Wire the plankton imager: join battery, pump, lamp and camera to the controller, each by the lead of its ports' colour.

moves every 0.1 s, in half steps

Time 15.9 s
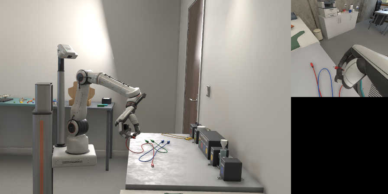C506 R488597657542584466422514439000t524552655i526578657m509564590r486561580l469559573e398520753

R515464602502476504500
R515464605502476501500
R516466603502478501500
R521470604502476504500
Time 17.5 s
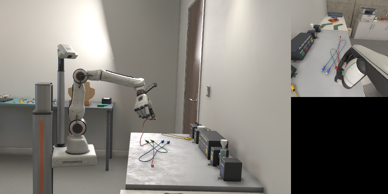C506 R519587746549587495476508403000t524552655i526578657m509564590r486561580l469559573e391519761

R567520587500478500500
R572524583503480499500
R578530577503484499500
R581536570501486498500
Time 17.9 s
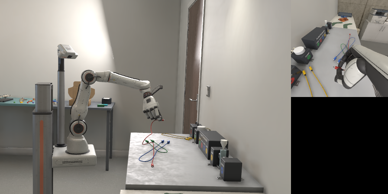C506 R534593764548588502489507401000t524552655i526578657m509564590r486561580l469559573e405521766

R586544559501488498500
R589550547501490498500
R590552535501492498500
R591552530501494498500
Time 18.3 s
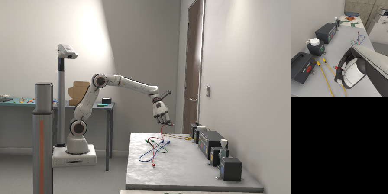C506 R552603775547588505497507400000t524552655i526578657m509564590r486561580l469559573e423528772

R585550524501496498500
R575546518
R560536512501498496500
R546528507
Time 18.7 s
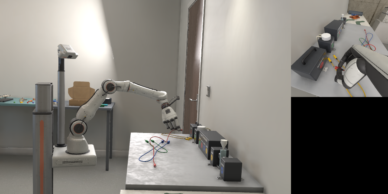C506 R568613779547588506499507400000t524552655i526578657m509564590r486561580l469559573e438537777

R528516502501498498500
hold
R501500498
Rt502508496i502493496m500501499r500501498l500501499
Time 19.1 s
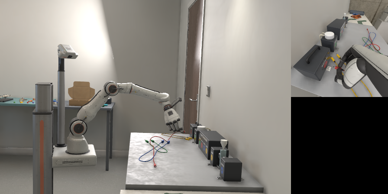C506 R572615779548588506500507400000t524552655i526578657m509564590r486561580l469559573e441540777

Rt501505498i501495498
hold
hold
R499498497r499500500
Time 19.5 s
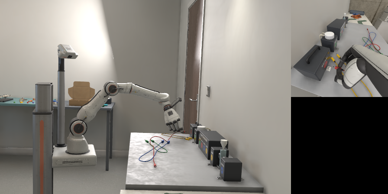C506 R572615779548588506500507400000t524552655i526578657m509564589r486562579l469560572e441540777

hold
hold
R501498498
R510498500
